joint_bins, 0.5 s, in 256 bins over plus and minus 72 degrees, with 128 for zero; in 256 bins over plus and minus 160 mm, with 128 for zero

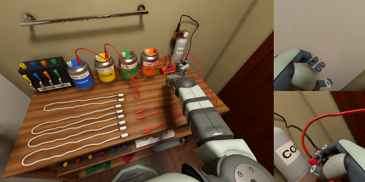R joints 89 13 -11 44 37 29 120, 712 -528 81, 98 -15 -10, -15 -99 4, 10, tips 14 29 104, 20 53 105, 6 52 105, -8 36 46. L joints 156 36 -11 121 37 42 92, 503 503 175, 91 7 -40, 15 -97 18, 27, tips 13 -20 104, 20 -59 105, 5 -59 106, -8 -34 55. Torso joints 594. Base. Head -16 50. Camera 127 -20 583, 62 -18 -77, -28 -96 0

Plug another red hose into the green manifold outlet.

127 128 127 126 128 127 129 0 128 128 128 128 128 128 128 128 128 128 128 128 128 128 128 128 128 128 128 86 128 128 128 128 128 128 128 128 128 128 128 128 128 128 128 128 128 128
